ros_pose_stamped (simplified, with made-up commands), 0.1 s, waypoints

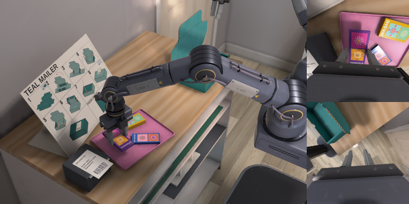R 578 -307 186, 0 25 -97, 86 -50 -12, 34. L 554 508 57, 0 0 -100, -26 -97 0, 54. Base. Camera -83 1233 1040, 42 -63 -65, -83 -55 0
right_pose: {position: {x: 0.5785, y: -0.3070, z: 0.1864}, orientation: {x: -0.863, y: -0.490, z: -0.063, w: 0.107}}
right_gripper: {position: 0.0337}
left_pose: {position: {x: 0.5541, y: 0.5083, z: 0.0568}, orientation: {x: 0.991, y: -0.130, z: 0.000, w: 0.001}}
left_gripper: {position: 0.0542}
base: {forward: 0.0000, left: 0.0000, turn_left: 0.000}

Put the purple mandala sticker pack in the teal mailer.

right_pose: {position: {x: 0.5785, y: -0.3073, z: 0.1861}, orientation: {x: -0.862, y: -0.490, z: -0.063, w: 0.108}}
left_pose: {position: {x: 0.5456, y: 0.4667, z: 0.0868}, orientation: {x: 0.991, y: -0.131, z: 0.001, w: 0.000}}
left_gripper: {position: 0.0524}
base: {forward: 0.0000, left: 0.0001, turn_left: 0.000}
